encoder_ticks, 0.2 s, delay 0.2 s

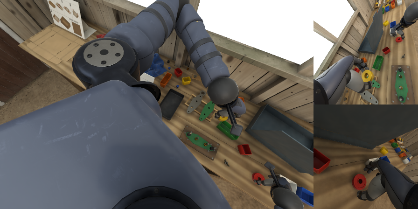R joints 16 44 -45 97 9 -62 69, 505 -298 898, -1 0 -100, 94 -35 -1, 66, tips 15 6 124, 24 87 125, 6 87 125, -10 41 66, -21 39 60. L joints 84 39 -104 136 37 -75 84, 397 57 1120, -1 0 -100, -92 39 1, 33, tips 14 -22 125, 23 -69 125, 6 -70 125, -10 -43 56, -22 -42 51. Torso joints 900. Base. Head 62 66. Camera 78 52 1588, 19 36 -91, 88 -47 0
2234,2551,1534,3148,2146,1343,2836,66,15,6,124,24,87,125,6,87,125,-10,41,66,-21,39,60,3009,2489,864,3597,2474,1200,3006,33,14,-22,125,23,-69,125,6,-70,125,-10,-43,56,-22,-42,51,900,0,0,2048,2753,2799

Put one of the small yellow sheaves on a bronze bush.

2233,2551,1534,3147,2143,1345,2836,67,15,6,125,24,88,125,6,88,126,-10,41,66,-21,39,59,2865,2297,834,3512,2350,977,3266,18,15,-38,122,23,-63,123,6,-61,123,-10,-43,56,-22,-42,50,900,0,0,2048,2753,2799
